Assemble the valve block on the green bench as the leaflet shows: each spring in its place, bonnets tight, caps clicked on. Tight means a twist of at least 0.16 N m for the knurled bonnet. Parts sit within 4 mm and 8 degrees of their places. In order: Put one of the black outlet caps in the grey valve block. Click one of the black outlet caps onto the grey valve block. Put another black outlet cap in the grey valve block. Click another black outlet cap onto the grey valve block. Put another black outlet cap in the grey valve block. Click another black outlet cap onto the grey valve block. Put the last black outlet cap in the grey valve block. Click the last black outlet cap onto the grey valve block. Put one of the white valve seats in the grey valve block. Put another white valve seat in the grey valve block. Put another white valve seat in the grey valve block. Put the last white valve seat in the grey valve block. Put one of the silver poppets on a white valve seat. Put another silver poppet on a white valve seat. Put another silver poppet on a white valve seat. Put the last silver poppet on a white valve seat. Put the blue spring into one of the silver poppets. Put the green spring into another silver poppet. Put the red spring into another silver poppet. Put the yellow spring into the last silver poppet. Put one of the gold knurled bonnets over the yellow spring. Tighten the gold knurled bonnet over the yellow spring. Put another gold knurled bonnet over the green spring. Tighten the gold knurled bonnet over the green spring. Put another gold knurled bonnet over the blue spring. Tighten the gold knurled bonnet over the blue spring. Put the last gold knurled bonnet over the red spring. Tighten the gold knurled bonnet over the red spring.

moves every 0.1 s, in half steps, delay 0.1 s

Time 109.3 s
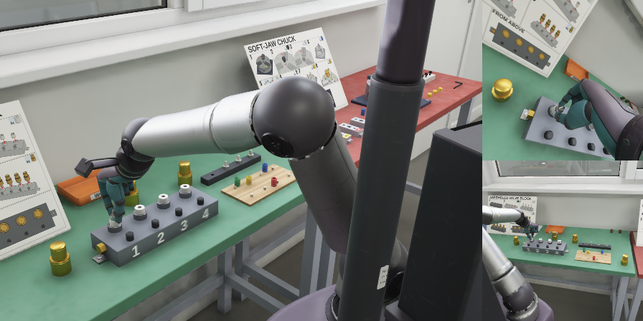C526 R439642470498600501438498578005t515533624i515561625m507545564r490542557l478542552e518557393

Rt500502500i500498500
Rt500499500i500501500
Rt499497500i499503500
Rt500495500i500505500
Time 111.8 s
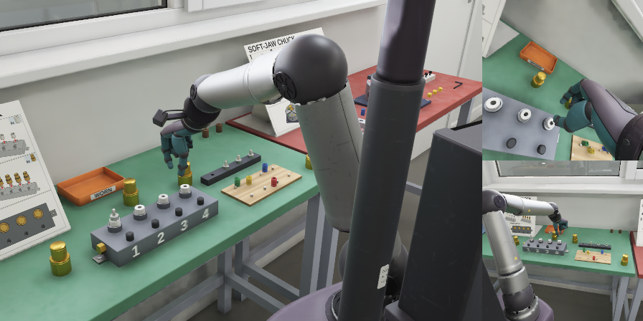C526 R468634511499600500437499578016t515525625i515569626m506544575r490541566l479539560e526549419

R580506608
R580506608
R580508608
R580510606500500500500
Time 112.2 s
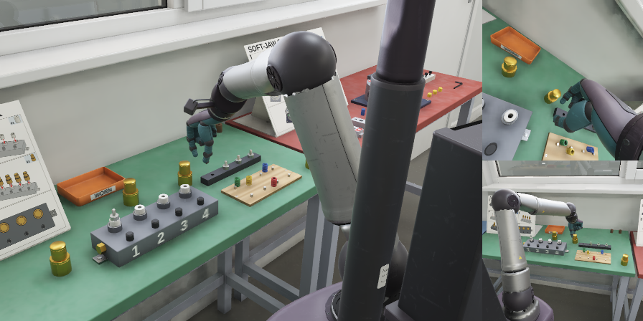C526 R481636530500600500436500577016t515525625i515569626m506544575r490541566l479539560e524552432

R580514606
R578520604500498500500e494538592
R574526600
R562534582
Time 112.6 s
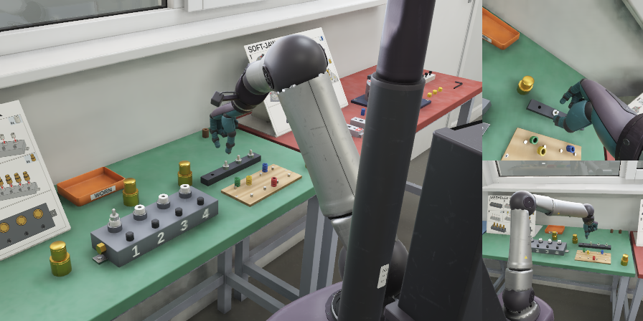C526 R495638548500600499436500577016t515525625i515569626m506544575r490541566l479539560e524557447

R546538560
R528530534
R512520514
hold
